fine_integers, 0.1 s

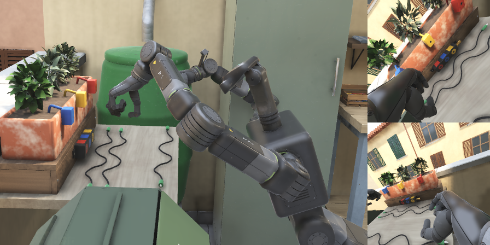R 463 -365 161, 23 85 -48, 97 -18 16, 13, tips 17 26 106, 18 65 107, 6 43 74, -10 40 66, -21 39 59. L 596 67 172, -2 11 -99, -98 20 4, 13, tips 17 -26 106, 18 -65 107, 6 -43 74, -10 -40 66, -21 -39 59. Base. Camera 426 1451 600, -1 -95 -30, -100 0 4
46264,-36451,16134,-17050,-15692,-11666,1318,1693,2582,10589,1783,6451,10674,648,4349,7368,-1012,4032,6590,-2105,3869,5917,59612,6723,17177,-19481,23914,1493,1319,1679,-2582,10588,1766,-6456,10679,613,-4345,7428,-1003,-3973,6592,-2108,-3873,5898,0,0,0

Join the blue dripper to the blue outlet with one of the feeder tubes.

51183,-34856,13730,-16162,-16820,-11162,1401,1680,2627,10588,1754,6683,10754,588,4360,7472,-1019,4042,6681,-2069,3855,5950,61104,9061,14583,-19249,22955,2478,1378,1753,-2627,10588,1713,-6684,10756,611,-4349,7406,-1011,-3947,6632,-2075,-3861,5941,-6,-1,2
